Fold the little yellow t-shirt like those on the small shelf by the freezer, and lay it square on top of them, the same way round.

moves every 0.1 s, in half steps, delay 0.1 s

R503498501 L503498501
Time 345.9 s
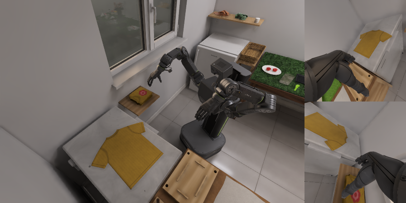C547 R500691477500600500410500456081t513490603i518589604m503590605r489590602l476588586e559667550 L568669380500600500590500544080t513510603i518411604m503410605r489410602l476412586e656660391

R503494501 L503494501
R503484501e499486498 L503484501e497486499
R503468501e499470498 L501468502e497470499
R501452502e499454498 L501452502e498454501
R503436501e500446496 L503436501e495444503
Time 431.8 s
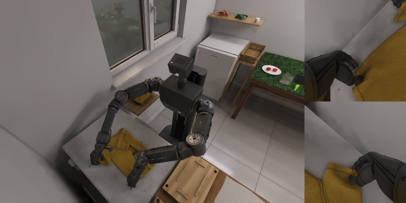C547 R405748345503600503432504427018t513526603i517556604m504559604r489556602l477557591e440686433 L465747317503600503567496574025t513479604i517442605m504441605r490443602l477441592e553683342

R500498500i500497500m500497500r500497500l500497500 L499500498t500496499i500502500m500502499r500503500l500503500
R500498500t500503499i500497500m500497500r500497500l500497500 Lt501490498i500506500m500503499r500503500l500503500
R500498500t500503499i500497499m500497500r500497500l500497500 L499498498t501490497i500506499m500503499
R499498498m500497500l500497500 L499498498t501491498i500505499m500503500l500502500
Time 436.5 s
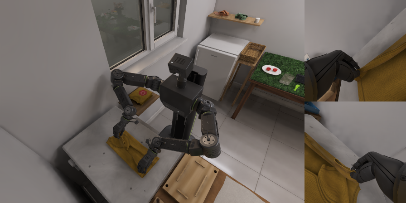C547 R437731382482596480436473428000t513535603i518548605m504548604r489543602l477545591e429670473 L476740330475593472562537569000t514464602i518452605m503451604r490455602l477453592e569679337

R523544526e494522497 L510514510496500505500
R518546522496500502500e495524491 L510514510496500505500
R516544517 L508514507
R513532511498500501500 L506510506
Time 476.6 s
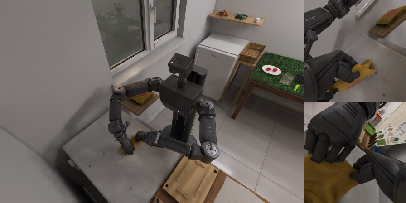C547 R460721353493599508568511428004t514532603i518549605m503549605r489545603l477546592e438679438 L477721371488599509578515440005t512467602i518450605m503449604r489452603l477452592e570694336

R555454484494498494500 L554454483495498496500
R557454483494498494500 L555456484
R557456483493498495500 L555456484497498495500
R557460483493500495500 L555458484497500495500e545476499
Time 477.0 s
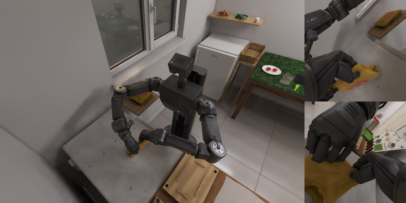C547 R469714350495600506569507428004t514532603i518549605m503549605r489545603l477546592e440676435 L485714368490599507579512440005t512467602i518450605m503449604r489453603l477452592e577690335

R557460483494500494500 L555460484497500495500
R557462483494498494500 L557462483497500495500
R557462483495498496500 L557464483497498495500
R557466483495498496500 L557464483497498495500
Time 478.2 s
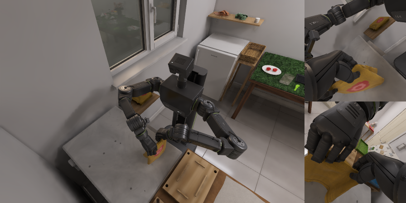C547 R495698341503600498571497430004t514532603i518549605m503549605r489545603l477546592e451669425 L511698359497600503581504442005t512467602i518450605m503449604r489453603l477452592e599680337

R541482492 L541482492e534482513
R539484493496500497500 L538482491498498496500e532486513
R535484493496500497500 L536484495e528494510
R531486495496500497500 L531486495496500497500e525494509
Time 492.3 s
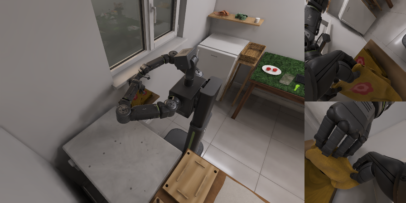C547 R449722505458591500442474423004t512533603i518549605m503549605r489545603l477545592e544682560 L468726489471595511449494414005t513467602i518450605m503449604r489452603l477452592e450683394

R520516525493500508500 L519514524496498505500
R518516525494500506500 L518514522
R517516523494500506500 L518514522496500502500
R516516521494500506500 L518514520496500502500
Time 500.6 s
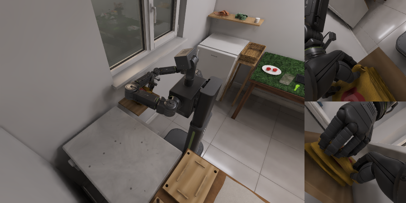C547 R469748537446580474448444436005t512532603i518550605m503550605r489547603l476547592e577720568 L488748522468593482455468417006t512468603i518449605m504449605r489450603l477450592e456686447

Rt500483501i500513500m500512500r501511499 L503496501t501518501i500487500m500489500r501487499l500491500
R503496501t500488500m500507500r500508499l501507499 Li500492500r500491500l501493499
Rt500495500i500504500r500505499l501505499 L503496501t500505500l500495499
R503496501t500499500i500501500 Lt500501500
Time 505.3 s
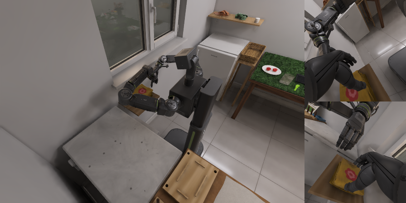C547 R496720531484593467430466438060t513503605i518576605m503576605r489576602l477577591e591696574 L497712500492599488447486416060t513497604i518425605m504425605r490424602l478425592e450675423

hold
hold
hold
hold
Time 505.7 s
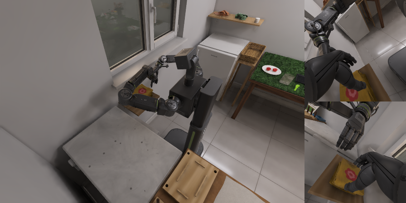C547 R496720531484593467430466438060t513503605i518576605m503576605r489576602l477577591e590696574 L497712500492599488447486416060t513497604i518425605m504425605r490424602l478425592e450675423

hold
hold
hold
hold
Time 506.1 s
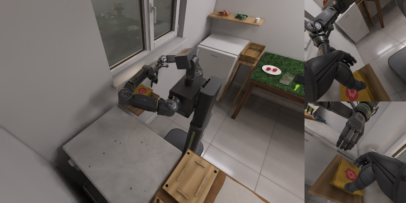C547 R496720531484593467430466438060t513503605i518576605m503576605r489576602l477577591e590696574 L497712500492599488447486416060t513497604i518425605m504425605r490424602l478425592e450675423

done
